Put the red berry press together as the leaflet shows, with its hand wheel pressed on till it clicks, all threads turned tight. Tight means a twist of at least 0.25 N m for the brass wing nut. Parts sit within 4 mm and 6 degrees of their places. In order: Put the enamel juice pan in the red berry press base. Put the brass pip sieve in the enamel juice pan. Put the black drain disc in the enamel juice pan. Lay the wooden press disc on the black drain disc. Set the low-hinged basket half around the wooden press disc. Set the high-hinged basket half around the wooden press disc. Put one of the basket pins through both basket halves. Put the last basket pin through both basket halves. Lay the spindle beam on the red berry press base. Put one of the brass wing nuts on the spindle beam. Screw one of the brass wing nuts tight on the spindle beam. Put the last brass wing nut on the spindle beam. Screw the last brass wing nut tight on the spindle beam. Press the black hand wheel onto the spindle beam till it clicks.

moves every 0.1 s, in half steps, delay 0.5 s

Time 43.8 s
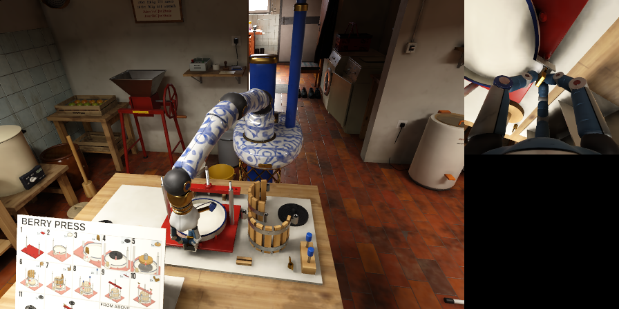C531 R458665398500599510484510402013t500483646i510509644m490509644e497575457

hold
R506472502t500497500i503502500m497502500
R514446502498504498500t500495500i504503500m495503500
R542434506490516492500
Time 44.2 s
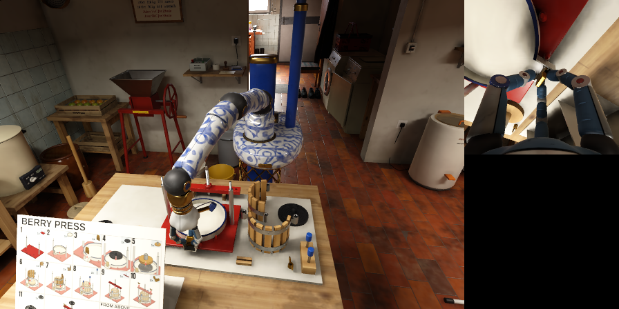C531 R458665398500599510484510402023t500480647i517510646m483510647e497575457

R570440510484528486500
R588448512484536480500
R594458514484538478500i501500500
R598464514486540474500
R600466516488542472500
